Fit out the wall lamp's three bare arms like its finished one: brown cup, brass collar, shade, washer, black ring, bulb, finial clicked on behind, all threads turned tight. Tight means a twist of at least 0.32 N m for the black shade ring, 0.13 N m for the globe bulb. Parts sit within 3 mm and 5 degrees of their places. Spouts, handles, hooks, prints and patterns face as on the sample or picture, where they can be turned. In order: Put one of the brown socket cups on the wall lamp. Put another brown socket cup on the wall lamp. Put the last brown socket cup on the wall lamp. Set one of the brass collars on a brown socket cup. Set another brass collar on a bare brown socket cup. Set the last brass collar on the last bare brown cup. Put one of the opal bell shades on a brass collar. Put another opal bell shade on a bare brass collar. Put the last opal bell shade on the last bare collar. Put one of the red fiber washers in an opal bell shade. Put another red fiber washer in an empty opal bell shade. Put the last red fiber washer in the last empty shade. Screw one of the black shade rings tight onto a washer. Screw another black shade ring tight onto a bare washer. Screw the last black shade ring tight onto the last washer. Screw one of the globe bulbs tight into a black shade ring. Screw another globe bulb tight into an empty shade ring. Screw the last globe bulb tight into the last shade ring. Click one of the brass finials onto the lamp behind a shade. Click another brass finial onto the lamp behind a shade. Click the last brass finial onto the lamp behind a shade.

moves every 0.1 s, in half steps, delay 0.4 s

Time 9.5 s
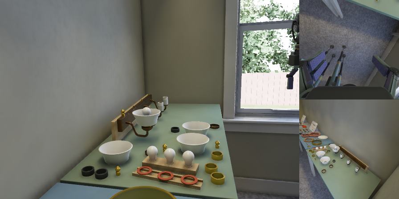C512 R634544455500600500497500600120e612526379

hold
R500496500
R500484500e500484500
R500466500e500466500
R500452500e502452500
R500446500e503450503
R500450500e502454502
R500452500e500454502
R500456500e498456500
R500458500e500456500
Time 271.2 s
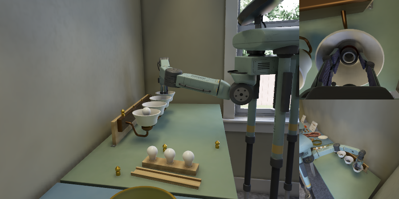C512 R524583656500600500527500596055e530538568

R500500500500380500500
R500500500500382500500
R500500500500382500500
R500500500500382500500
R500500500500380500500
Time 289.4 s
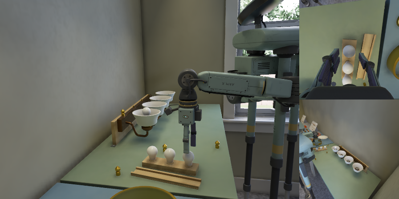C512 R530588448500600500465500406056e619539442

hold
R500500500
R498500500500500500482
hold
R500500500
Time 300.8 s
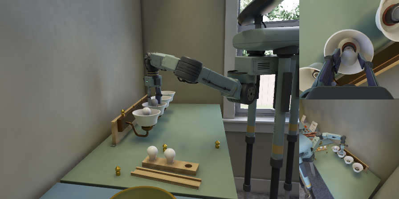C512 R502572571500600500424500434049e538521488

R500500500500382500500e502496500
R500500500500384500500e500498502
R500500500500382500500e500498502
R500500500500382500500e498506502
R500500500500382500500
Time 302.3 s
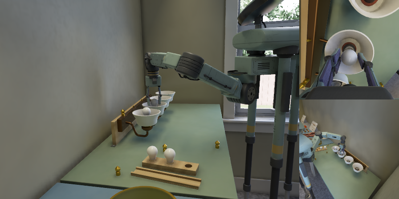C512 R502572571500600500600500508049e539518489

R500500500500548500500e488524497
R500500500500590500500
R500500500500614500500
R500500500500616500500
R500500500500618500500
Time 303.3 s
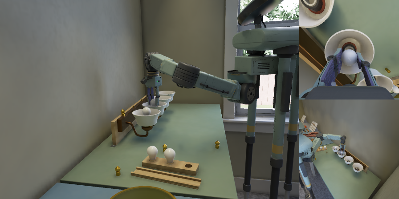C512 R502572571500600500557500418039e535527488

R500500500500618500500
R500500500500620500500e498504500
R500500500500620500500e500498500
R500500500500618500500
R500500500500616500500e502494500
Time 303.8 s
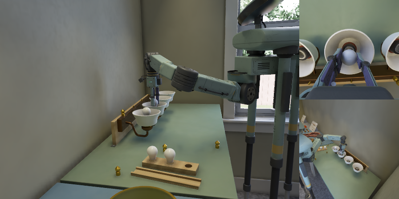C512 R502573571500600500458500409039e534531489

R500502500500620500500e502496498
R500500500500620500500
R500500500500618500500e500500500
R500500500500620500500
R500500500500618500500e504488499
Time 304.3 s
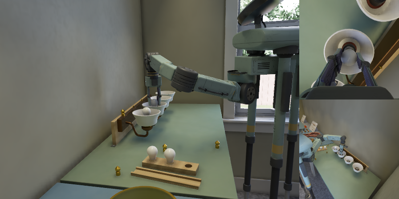C512 R502573571500600500400500491039e533531489

R500500500500618500500
R500500500500620500500e500502500
R500500500500618500500e502496500
R500500500500618500500
R500500500500618500500e502492500
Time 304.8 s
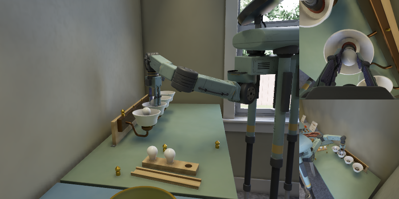C512 R502573571500600500442500582039e533531489

R500500500500620500500e500498500
R500500500500618500500
R500500500500612500500
R500500500500570500500
R500500500500530500500
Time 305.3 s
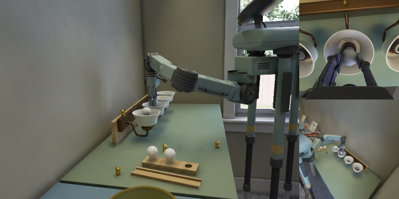C512 R502573571500600500541500591039e533531489

hold
hold
R500500500500498500511
hold
hold
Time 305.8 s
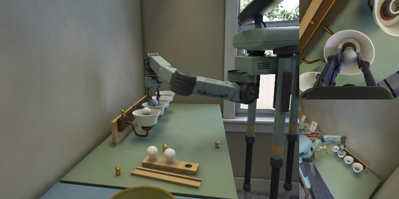C512 R502573571500600500588500548039e532535489

hold
R500500500500494500500
R500500500500454500500
R500500500500412500500
R500500500500386500500
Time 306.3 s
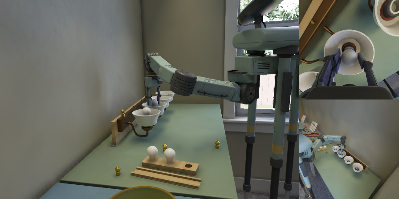C512 R502573571500600500587500548050e532535489

R500500500500382502500e517458496
R500500500500382500500
R500498500500382500500
R500500500502382500500
R500500500500382502500e507486497
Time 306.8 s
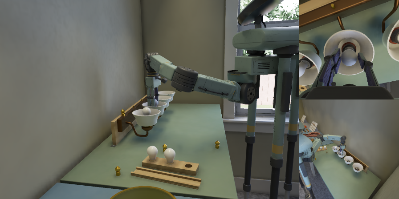C512 R502573571500600500543500590050e533531489

R500500500500382500500
R500500500500384500500e498506500
R498500500500382500500e500502498
R500500500500382500500e498504500
R500498500500380500500e502496498
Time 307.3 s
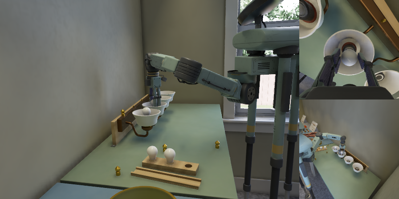C512 R502573571500600500444500583050e537522488

R500500500500382500500e500502498
R500500500500382500500e500502498
R500500500500380500500e502496500
R500500500500380502500e500500500
R500500500500380502500e500498500
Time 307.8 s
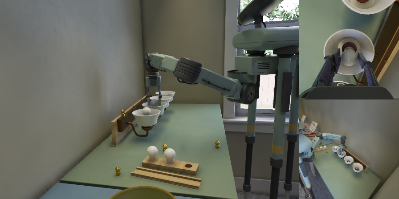C512 R502573571500600500400500494050e537522488

R500500500500384500500e498506500
R500500500500384500500e500500500
R500500500500382500500e498506500
R500500500500382500500
R500502500500382500500e500502500
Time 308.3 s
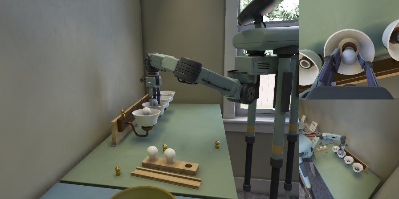C512 R502573571500600500456500410050e537522488

R500500500500380500500e500498500
R500500500500382500500e496508499
R500498500500382500500e502496500
R500500500500384500500
R500500500500390500500
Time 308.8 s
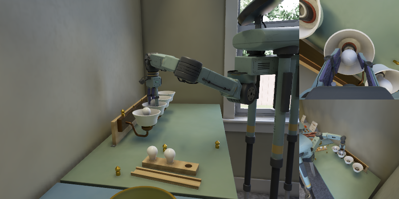C512 R502573571500600500555500417050e537522489

R500500500500428500500
hold
hold
R500500500500500500485
hold
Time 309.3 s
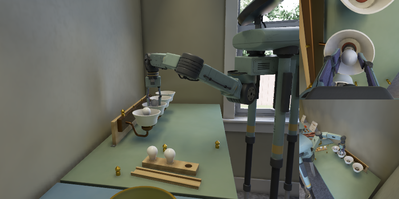C512 R502573571500600500600500501050e539518489

hold
hold
hold
hold
R498500500500508500500
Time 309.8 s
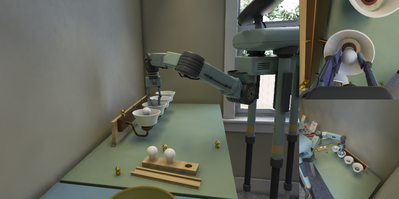C512 R502573571500600500600500507043e540517489

R498500500500546500500e489524495
R498500500500590500500
R498500500500614500500
R498500500500620500500
R498500500500620500500
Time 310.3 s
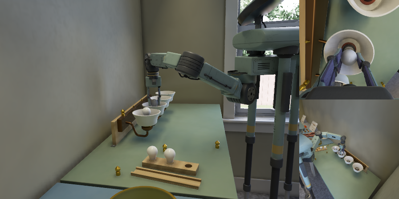C512 R502573571500600500600500502039e540517489

R498500500500618500500
R500500500500618500500e484542500
R500500500500620500500e492524500
R500500500500622498500e498508500
R500500500500618498500e500502500
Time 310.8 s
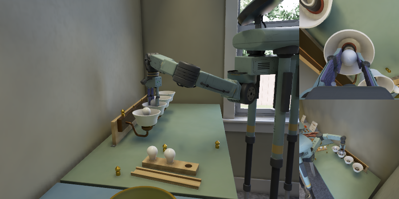C512 R502573571500600499557500418039e535526488

R500500500500618500500e502494498
R500500500500618500500
R500500500500620500500e500498502
R500500500500618500500e500500502
R500500500500620500500e500500502
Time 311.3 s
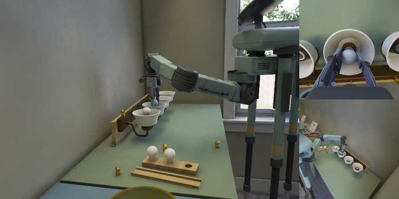C512 R502573571500600500457500410039e534531488

R500500500498620500500e500496502
R500500500498618500500
R500500500500618500500e500498500
R500500500500618500500e502496500
R500500498500618500500
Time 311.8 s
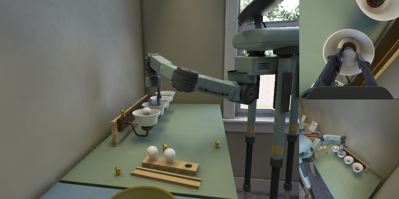C512 R502574571500600500400500493039e534531488

R500500498498620500500e500500500
R500500498498620500500e500498500
R500500498500620500500e504490499
R500500498498618500500e502494500
R500500498498618500500
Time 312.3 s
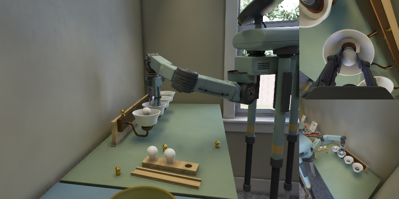C512 R502574571500600500443500582039e533532488

R500500498500616500500e498506502
R500500498500616500500e500500500
R498500498500612500500
R498500500500574500500
R498500500500530500500
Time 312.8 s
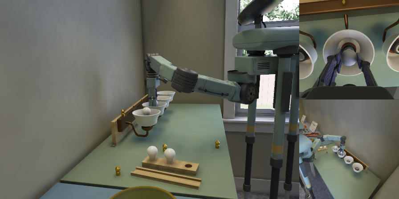C512 R502574571500600500542500591039e533532488

hold
hold
R498500500500500500510
hold
hold
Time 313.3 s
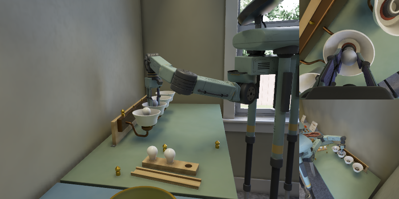C512 R502574571500600500588500547039e533534489

hold
R502500500500492500500
R502500500500454500500
R500500500500410500500
R500500500500388502500e515460497
R500500500500382500500
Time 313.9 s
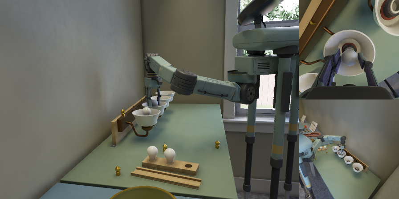C512 R502574571500600500588500547050e532534489

R500500500500382500500
R498500500500384500500
R500500500500382500500e510476500
R500498500500382500500e506488499
R500500500500382500500e500502498
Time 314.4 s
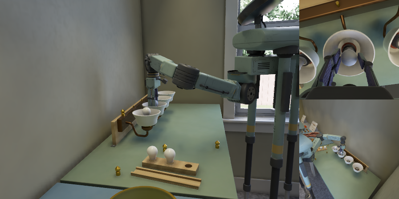C512 R502574571500600500535500594050e535527488

R500500500500384500500e500502498
R500500500500382500500e497510497
R500500500500384500500e498504498
R500500500500382500500e502494500
R500500500500390500500e500500500
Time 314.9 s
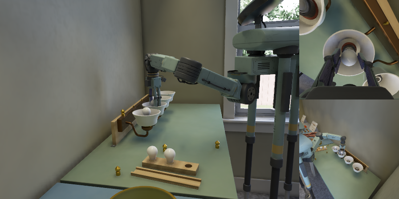C512 R502574571500600500438500578049e537522488

R500500500500430502500
R500500500500472500500
R500500500500496500500
R500500500500500500486
hold
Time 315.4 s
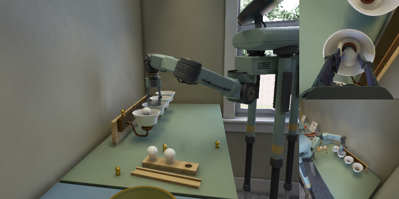C512 R502574571500600500401500487049e537523488

hold
hold
hold
hold
R500500500500506500495
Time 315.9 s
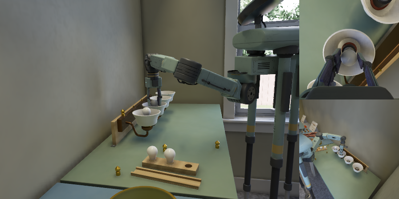C512 R502574571500600500403500475042e537523488

R500500500500536500500
R500500500500570500500
R500500500500588500500
R500500500500592500500
R500500500500592500500
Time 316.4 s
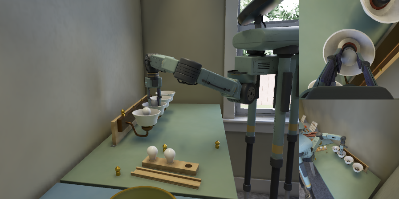C512 R502574571500600500402500478039e537523488

R500500500500592500500
R500500500500592500500e498506502
R500500500500588500500
R500500500500562500500e500500500
hold
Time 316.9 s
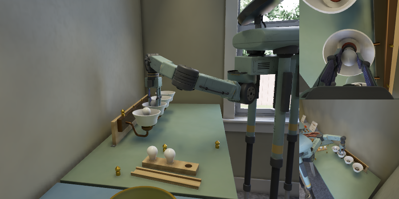C512 R502574571500600500415500552039e534530488

R502500500500514500500
hold
hold
R502500498500508500513
hold
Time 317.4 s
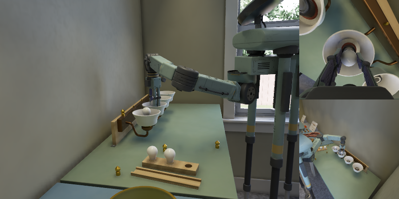C512 R502574571500600500446500584040e534531488

hold
R500500500
hold
hold
hold
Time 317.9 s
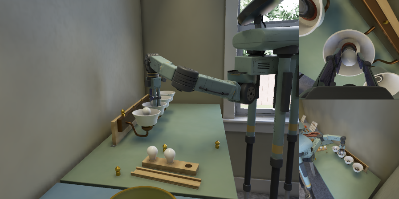C512 R502574571500600500449500586047e534531488

hold
R500486500
R500468498500498500500
R500440492500496500500
R498420479500490500500
R497412456500480500500
R497424432500468500500
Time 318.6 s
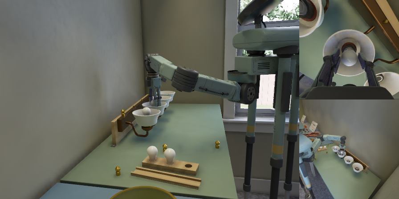C512 R502573571500600500450500586053e534531488

R494456407498458500500
R493486392498450500500
R494508386500448500500
R495518384500448500500
R494522386500448500500
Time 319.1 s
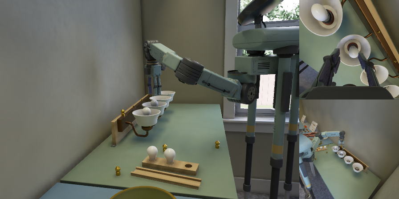C512 R502555563500600500438500579053e539522485

R492522386498448500500
R492520386498448498500
R494520388500448498500
R494520388500448500500
R494520388498450502500
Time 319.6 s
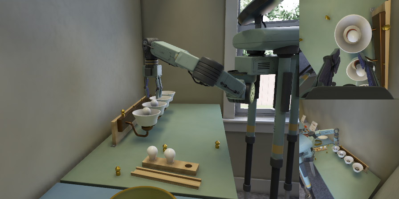C512 R500556534499600500410499544053e554523467

R494522388498450500500
R494524388500448500500
R494530386500448500500
R494534390498450500500
R495544394498452500500
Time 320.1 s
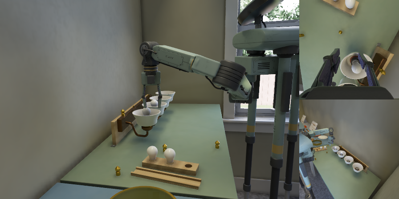C512 R499561505500600500400500499053e569526455

R495552403498454502500
R496564417498462502500
R496568436500472500500
R498558465500484500500
R499538485
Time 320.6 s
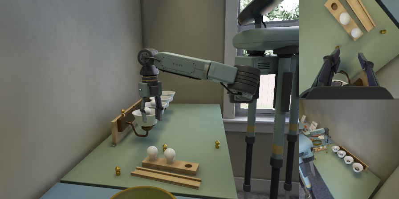C512 R497569477500600500410501455053e580530449

R500520498
R500508500
hold
hold
R500500500
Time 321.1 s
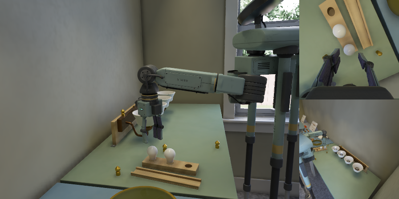C512 R496584463500600500422500437053e584537445

R500500500500498500500
hold
R500500500500500500500
hold
hold
R500512500
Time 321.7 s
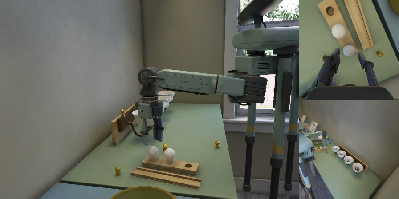C512 R496585463500600500423500436053e584537445

R500528500
R500546500
R500552500
R500548500
R500534500
R500516500
hold
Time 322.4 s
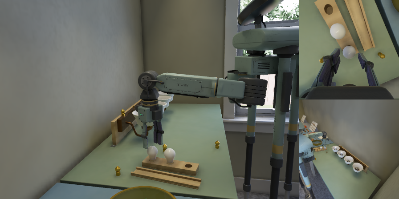C512 R496590463500600500423500437053e584540445

R500500500
R500500500500500500485
hold
hold
hold
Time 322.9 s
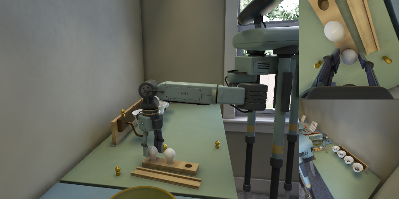C512 R496597463500600500423500437053e585543444

hold
hold
R500486500
R500466500
R499434504
R500410508500498500500
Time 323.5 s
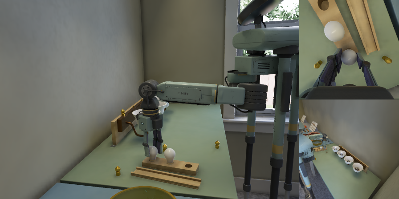C512 R496597463500600500423500437040e585543444

R501392515500496500500
R504386521500492500500
R506388536500488500500
R509398553500484500500
R510420576500478498500
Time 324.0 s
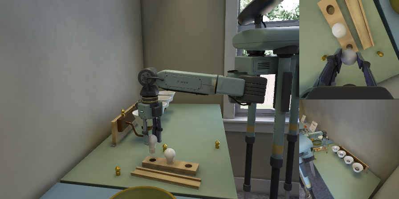C512 R497583464500600500423500436040e584537445

R512444595500472498500
R515468608500468500500
R517480616500464500500
R519490619502462500500e476474523
R517492616502464500500e466486523
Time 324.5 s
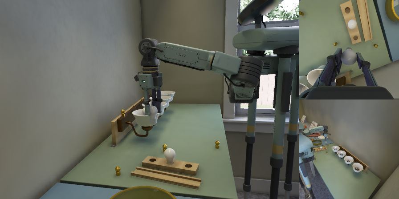C512 R498558477500600500433500426040e582522451

R517492618502464500500e454498525
R515490616500464498500e446496529
R517492618502464498500e441498534
R517492618502462500500e442494540
R516492620502462500500e439496546
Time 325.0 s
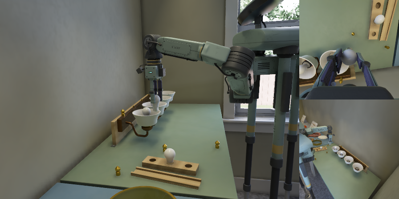C512 R503553507500600499460499408040e577514457

R517488618500462500500e433496555
R517490618500464500500e427504560
R517492616502464500500e436496566
R517492618502464500500e437498572
R517490616502464500500e444492580
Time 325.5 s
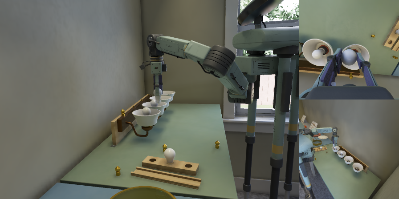C512 R507551537500600500491500400040e562513467

R516490620502462500500e442498588
R515490618502462500500e451494592
R517490618500462500500e449502599
R517490616500464500500e461498602
R517492618502464500500e462506606
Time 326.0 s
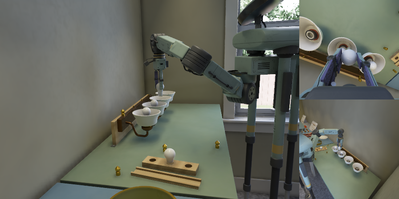C512 R512548567500600499523499403040e545512485

R517490616502464500500e476498607
R517490616502464500500e488488608
R517490616502464502500e494494611
R516492620502462502500e495508618
R517498618502462500500e505508618
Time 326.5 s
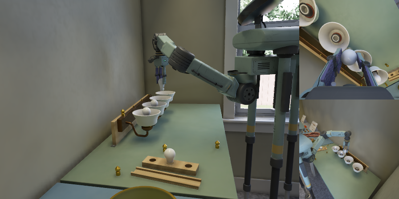C512 R516546598500600499553499415040e534512511

R517504616502464500500
R517512618502464500500
R514528614502464502500
R512546605502468502500
R511566582502474500500
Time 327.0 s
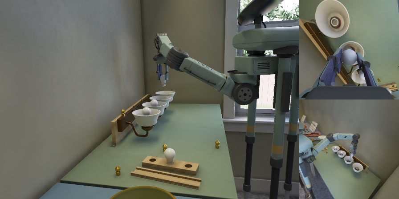C512 R520544628501600499578499437040e532512540

R506578559502482500500
R502568529502490500500
R499546512
R498522502
R498508500
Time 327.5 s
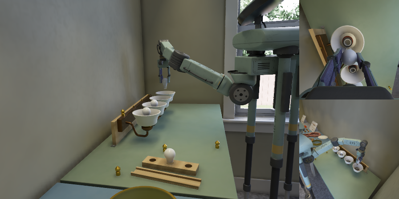C512 R525555654501600499592499460040e538516567

hold
hold
R500500500
hold
hold
